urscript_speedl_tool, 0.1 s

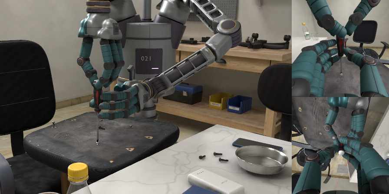R -163 251 1242, 0 100 -1, 88 0 -48, 19, tips 0 -21 231, 37 8 232, 0 26 234, -37 20 234. L -160 344 1238, -60 1 -80, -80 0 60, 18, tips 0 26 232, 37 -27 234, 0 -21 235, -37 -14 234. Camera 461, 0 25 97, 100 -1 0

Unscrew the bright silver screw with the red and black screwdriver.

speedl(in_tool([-0.007, -0.030, 0.000, 0.02, -0.02, -1.93]), a=5) # right
rq_move(249) # right
set_thumb([0.000, 0.000, 0.000]) # right
set_index([0.000, 0.000, 0.000]) # right
set_middle([0.000, 0.000, 0.000]) # right
set_ring([0.000, 0.000, 0.000]) # right
speedl(in_tool([0.000, 0.001, 0.000, 0.00, 0.00, 0.00]), a=5) # left
rq_move(251) # left
set_thumb([0.000, 0.000, 0.000]) # left
set_index([0.000, 0.000, 0.000]) # left
set_middle([0.000, 0.000, 0.000]) # left
set_ring([0.000, 0.000, 0.000]) # left
